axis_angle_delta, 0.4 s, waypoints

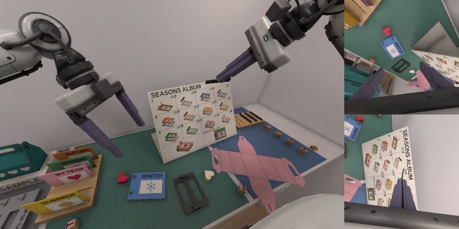R 449 -375 1124, 62 23 -75, 78 -28 56, 2. L 418 -34 1015, -25 -34 -91, 74 -67 5, 106. Base. Head -26 36. Camera 149 -38 1262, 73 -35 -58, -43 -90 0

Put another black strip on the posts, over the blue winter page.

right position: -1.1 12.9 -1.1; rotation: -0.08 -0.38 0.92 29.9; gripper: 0.0
left position: 1.1 -1.2 5.5; rotation: -0.74 0.37 -0.56 11.8
base: 0.0 0.0 0.0
